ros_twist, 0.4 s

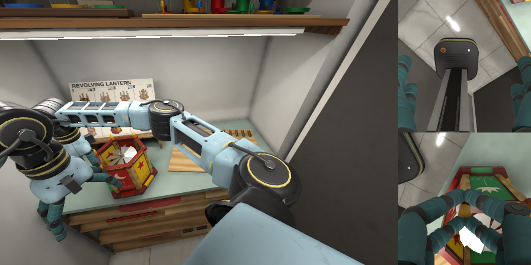R 598 -160 1034, 0 -1 -100, 95 -32 0, 0, tips 19 -6 130, 19 6 129, -19 7 129, -19 -7 130. L 402 -80 1115, 0 0 -100, 0 -100 0, 112, tips 19 66 131, 19 -66 131, -19 -66 131, -19 66 131. Base. Head -60 39. Camera 97 -75 1457, 39 -67 -63, -86 -50 0

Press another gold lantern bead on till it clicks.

right_twist: {linear: {x: -0.003, y: 0.001, z: -0.034}, angular: {x: 0.00, y: 0.00, z: 0.00}}
right_gripper: {position: 0.003}
right_thumb: {thumb_x: 0.000, thumb_y: -0.011, thumb_z: 0.005}
right_index: {index_x: 0.000, index_y: 0.013, index_z: 0.007}
right_middle: {middle_x: 0.000, middle_y: 0.016, middle_z: 0.008}
right_ring: {ring_x: 0.000, ring_y: -0.019, ring_z: 0.008}
left_twist: {linear: {x: -0.002, y: 0.001, z: 0.001}, angular: {x: 0.00, y: 0.00, z: 0.00}}
left_gripper: {position: 0.112}
left_thumb: {thumb_x: 0.000, thumb_y: 0.000, thumb_z: 0.000}
left_index: {index_x: 0.000, index_y: 0.000, index_z: 0.000}
left_middle: {middle_x: 0.000, middle_y: 0.000, middle_z: 0.000}
left_ring: {ring_x: 0.000, ring_y: 0.000, ring_z: 0.000}
cmd_vel: {linear: {x: 0.000, y: 0.000}, angular: {z: 0.000}}
head: {pan: 0.00, tilt: 0.00}
